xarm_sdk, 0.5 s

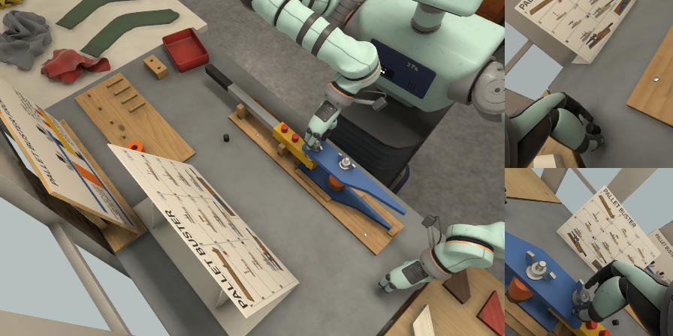R 472 -13 991, 0 0 -100, 99 -12 0, 20, tips 13 16 105, 13 61 106, 5 36 62. L 577 306 864, -3 0 -100, -94 34 3, 15, tips 12 -20 104, 13 -59 105, 6 -37 62. Base. Camera 898 191 1669, -35 -35 -87, -69 73 -1
right.set_servo_cartesian([472.2, -13.2, 990.7, 179.9, 0.0, 83.2])
right.set_gripper_position(214)
right.move_thumb(13.0, 15.8, 104.7)
right.move_index(13.0, 61.3, 105.5)
right.move_middle(5.1, 36.1, 62.2)
left.set_servo_cartesian([577.5, 306.3, 864.3, 178.5, -0.6, -109.9])
left.set_gripper_position(162)
left.move_thumb(12.5, -20.0, 104.0)
left.move_index(13.0, -59.3, 105.4)
left.move_middle(5.6, -36.8, 61.7)
base.move(0.0, 0.0, 0.0)

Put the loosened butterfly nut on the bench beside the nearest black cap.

right.set_servo_cartesian([472.9, -13.7, 990.6, 179.8, 0.0, 82.7])
right.set_gripper_position(111)
right.move_thumb(13.1, 23.2, 104.3)
right.move_index(13.1, 53.3, 105.1)
right.move_middle(5.1, 36.3, 61.8)
left.set_servo_cartesian([577.5, 306.1, 864.4, 178.5, -0.6, -109.9])
left.set_gripper_position(158)
left.move_thumb(12.6, -19.3, 104.1)
left.move_index(13.0, -59.2, 105.4)
left.move_middle(5.6, -36.5, 61.5)
base.move(-0.1, 0.1, 0.0)
